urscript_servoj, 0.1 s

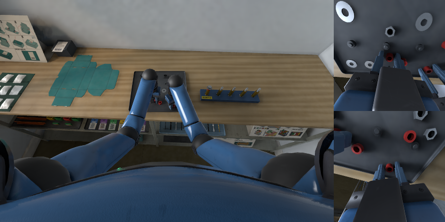R joints -21 20 87 0 -107 -9, 524 -50 19, 0 -1 -100, 49 -87 0, 32. L joints -16 26 78 0 -104 8, 568 76 18, 0 0 -100, -14 -99 0, 32. Torso joints 649. Base. Camera 95 -1 756, 47 -1 -88, -2 -100 0
servoj([-0.3592, 0.3533, 1.5114, -0.0043, -1.8686, -0.1539]) # right
rq_move(168) # right
servoj([-0.2791, 0.4465, 1.3635, -0.0018, -1.8112, 0.1398]) # left
rq_move(169) # left
set_torso([0.649])
set_base([0.000, 0.000, 0.0000])

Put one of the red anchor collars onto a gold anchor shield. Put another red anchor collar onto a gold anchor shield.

servoj([-0.3589, 0.3542, 1.5090, -0.0043, -1.8673, -0.1543]) # right
rq_move(255) # right
rq_move(255) # left
set_base([0.000, 0.000, -0.0002])
